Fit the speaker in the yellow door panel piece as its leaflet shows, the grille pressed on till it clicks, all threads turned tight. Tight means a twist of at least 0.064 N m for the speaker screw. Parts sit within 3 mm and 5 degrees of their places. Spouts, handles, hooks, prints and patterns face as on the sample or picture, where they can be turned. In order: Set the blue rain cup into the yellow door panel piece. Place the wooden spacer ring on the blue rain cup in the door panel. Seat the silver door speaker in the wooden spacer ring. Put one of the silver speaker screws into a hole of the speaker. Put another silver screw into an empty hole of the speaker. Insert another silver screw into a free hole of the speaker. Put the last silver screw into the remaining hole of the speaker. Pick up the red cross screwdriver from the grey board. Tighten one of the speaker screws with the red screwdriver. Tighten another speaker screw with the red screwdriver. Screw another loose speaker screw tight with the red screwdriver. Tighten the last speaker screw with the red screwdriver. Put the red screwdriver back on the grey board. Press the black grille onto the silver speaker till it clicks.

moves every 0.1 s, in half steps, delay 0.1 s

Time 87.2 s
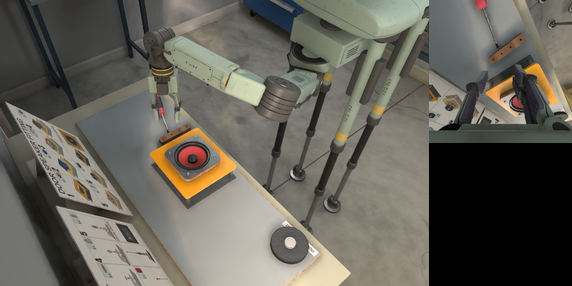C549 R459697457501598481600500502050e535649421

R463510606490474499500
R463512603492476501500
R463512603492476501500
R466516600491478498500
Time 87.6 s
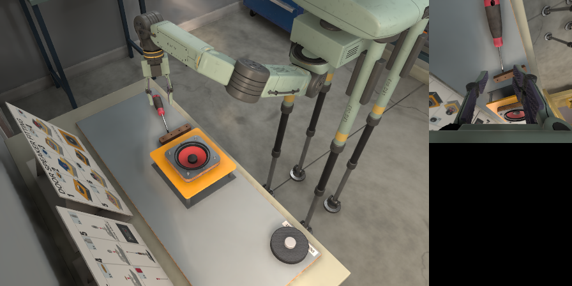C549 R451700479506597475598500521050e517647436

R471530581494482498500
R480546557496488499500
R489546528497494500500
R496536510
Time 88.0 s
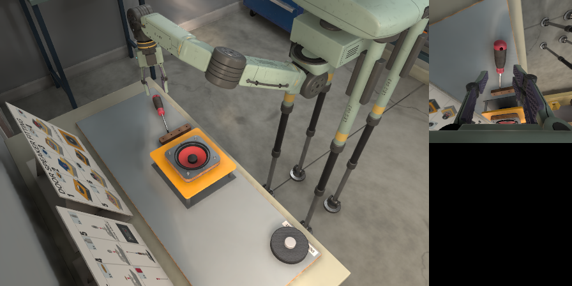C549 R445706497511595471594500534050e504649452

R500520503
R500506500502500501500
hold
hold
